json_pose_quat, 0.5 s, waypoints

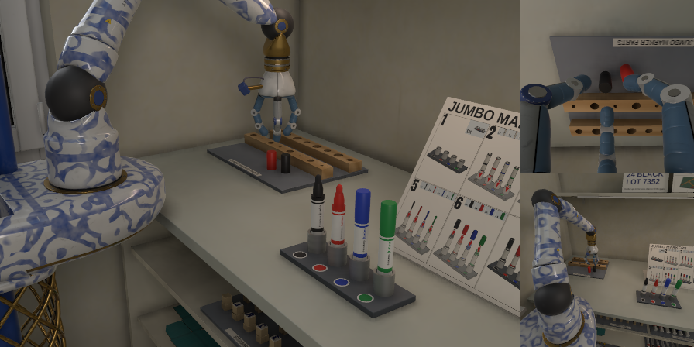R 530 11 116, -1 1 -100, 53 85 1, 43, tips 0 -29 147, 25 15 146, -25 15 146. Base. Camera -291 -1138 522, 53 78 -34, 83 -56 -1
{"arm": {"position": [0.530, 0.011, 0.116], "rotation": [0.006, -0.276, -0.961, -0.005], "gripper": 0.043, "thumb": [0.000, -0.029, 0.147], "index": [0.025, 0.015, 0.146], "middle": [-0.025, 0.015, 0.146]}, "base": [0.000, 0.000, 0.000]}

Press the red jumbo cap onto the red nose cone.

{"arm": {"position": [0.544, 0.049, 0.077], "rotation": [0.005, -0.276, -0.961, -0.008], "thumb": [0.000, -0.029, 0.146], "index": [0.026, 0.015, 0.146], "middle": [-0.025, 0.014, 0.146]}}
